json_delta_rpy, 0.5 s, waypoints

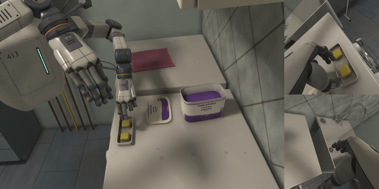R 441 38 376, 0 0 -100, 100 0 0, 96, tips 15 -12 123, 21 106 124, 4 106 125, -13 107 122, -28 104 102. L 286 218 79, -1 1 -100, -70 71 1, 44, tips 15 -17 124, 24 -76 125, 7 -76 125, -10 -40 66, -21 -39 60. Camera 876 -173 690, -61 51 -61, 70 71 -11

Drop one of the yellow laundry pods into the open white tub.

{"right": {"position": {"x": 0.0, "y": -0.1, "z": 0.0}}, "left": {"position": {"x": -1.4, "y": -11.4, "z": -57.9}, "rotation": {"roll": 0.0, "pitch": 0.1, "yaw": 0.5}, "thumb": {"thumb_x": 0.1, "thumb_y": 0.1, "thumb_z": 0.0}, "index": {"index_x": -0.1, "index_y": 0.5, "index_z": 0.0}, "middle": {"middle_x": 0.0, "middle_y": -0.2, "middle_z": 0.1}, "ring": {"ring_x": -0.1, "ring_y": -0.1, "ring_z": -0.2}, "little": {"little_x": 0.3, "little_y": -0.4, "little_z": -0.1}}}
